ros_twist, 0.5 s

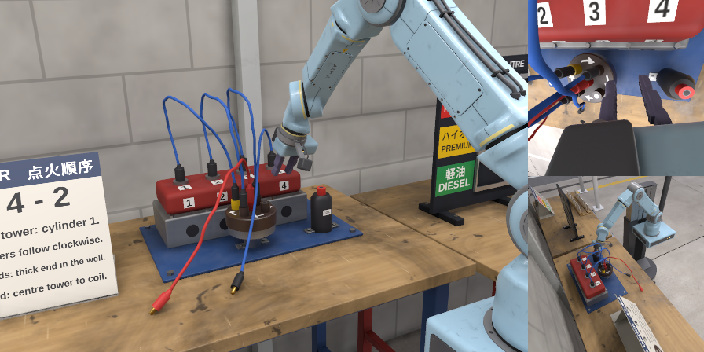R 191 -613 178, 21 -40 -89, -96 -23 -12, 29. Base. Camera 615 355 489, -36 -89 -29, -92 38 -4

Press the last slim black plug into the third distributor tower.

twist: {linear: {x: 0.152, y: 0.217, z: -0.093}, angular: {x: 0.62, y: -0.33, z: -0.81}}
gripper: {position: 0.029}
cmd_vel: {linear: {x: 0.000, y: 0.000}, angular: {z: 0.000}}
